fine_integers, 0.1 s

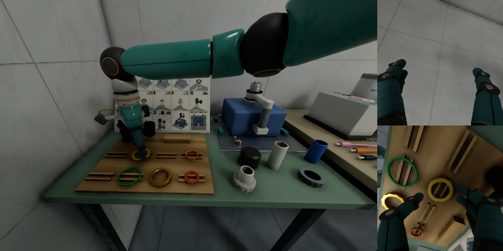R 535 -50 29, 0 -2 -100, 100 3 0, 65, tips 0 -42 146, 12 41 146, -12 41 146. L 357 34 901, 91 40 -10, 0 -22 -97, 126, tips 0 75 145, 12 -74 147, -12 -74 147. Base. Head -27 29. Camera 186 -42 280, 78 -40 -48, -46 -89 0
53472,-4971,2944,21825,22411,-132,6549,0,-4192,14550,1151,4052,14644,-1151,4083,14630,35720,3402,90120,-15752,8138,-10167,12610,0,7514,14544,1152,-7408,14653,-1152,-7409,14653,0,0,0,-4742,4983

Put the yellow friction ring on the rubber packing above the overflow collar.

53428,-4871,2455,21813,22420,-127,6544,0,-4226,14549,1151,4083,14656,-1151,4047,14628,35695,3410,90141,-15752,8135,-10169,12610,0,7515,14544,1151,-7409,14653,-1152,-7409,14653,-8,0,-2,-4737,4981
